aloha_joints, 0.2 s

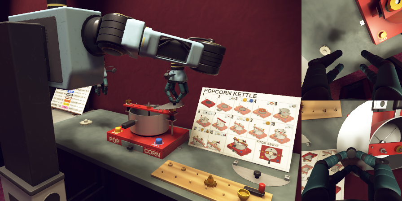R joints 66 53 -69 106 77 -95 -36, 462 -222 1058, -1 0 -100, 7 100 0, 15, tips 19 -16 130, 19 15 130, -19 5 127, -19 -5 127. L joints 90 60 -100 120 -95 82 -60, 407 216 1052, 0 1 -100, -50 -86 -1, 41, tips 18 28 131, 19 -29 131, -19 -28 131, -19 28 131. Torso joints 839. Base. Camera -400 -687 1301, 79 56 -25, 57 -82 -1
[1.574, 1.055, -1.749, 2.099, -1.665, 1.424, -1.046, 0.36, 0.018, 0.028, 0.131, 0.019, -0.029, 0.131, -0.019, -0.028, 0.131, -0.019, 0.028, 0.131, 1.149, 0.921, -1.206, 1.852, 1.343, -1.660, -0.630, 0.14, 0.019, -0.016, 0.130, 0.019, 0.015, 0.130, -0.019, 0.005, 0.127, -0.019, -0.005, 0.127, 0.839, 0.000, 0.000, 0.000]

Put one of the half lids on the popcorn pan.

[1.573, 1.056, -1.750, 2.099, -1.665, 1.423, -1.046, 0.36, 0.018, 0.028, 0.131, 0.019, -0.029, 0.131, -0.019, -0.027, 0.131, -0.019, 0.028, 0.131, 1.211, 0.739, -1.259, 1.736, 1.328, -1.671, -1.042, 0.00, 0.019, 0.003, 0.121, 0.019, -0.015, 0.114, -0.019, -0.014, 0.115, -0.019, 0.014, 0.115, 0.839, 0.000, 0.000, 0.000]
